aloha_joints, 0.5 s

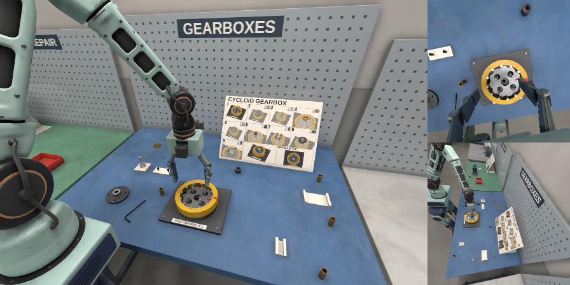R joints -5 27 -36 128 29 33 -58, 365 -170 120, 1 0 -100, 10 -100 0, 101. Torso joints 441. Base. Camera -81 -398 584, 80 25 -54, 28 -96 -3
[-0.079, 0.465, -0.626, 2.227, 0.503, 0.578, -1.020, 0.73, 0.441, 0.000, 0.000, 0.000]

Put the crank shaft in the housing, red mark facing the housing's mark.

[-0.240, 0.434, -0.479, 2.202, 0.358, 0.572, -1.254, 0.22, 0.441, 0.000, 0.000, 0.000]
